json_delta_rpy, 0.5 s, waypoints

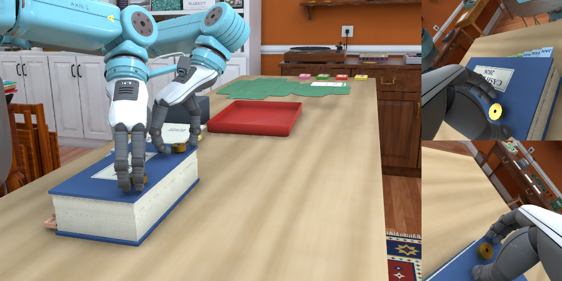R 570 -78 87, -1 0 -100, 31 -95 0, 48, tips 15 15 124, 23 78 125, 6 79 125. L 570 84 88, 0 0 -100, 51 86 0, 48, tips 15 -15 124, 24 -78 125, 7 -78 125. Base. Camera 865 -625 309, -30 91 -27, 95 31 -2

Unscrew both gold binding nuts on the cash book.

{"right": {"position": {"x": 0.2, "y": 0.0, "z": -1.2}, "grip": 0.28, "thumb": {"thumb_x": 0.0, "thumb_y": 11.5, "thumb_z": 0.0}, "index": {"index_x": 0.0, "index_y": -11.8, "index_z": 0.0}, "middle": {"middle_x": 0.6, "middle_y": -12.0, "middle_z": 0.0}}, "left": {"position": {"x": 0.0, "y": 0.1, "z": -0.1}, "grip": 0.27, "thumb": {"thumb_x": 0.0, "thumb_y": -12.0, "thumb_z": 0.0}, "index": {"index_x": 0.0, "index_y": 12.1, "index_z": 0.0}, "middle": {"middle_x": 0.0, "middle_y": 12.2, "middle_z": 0.0}}, "base": {"forward": 0.0, "left": 0.1, "turn_left": 0.0}}
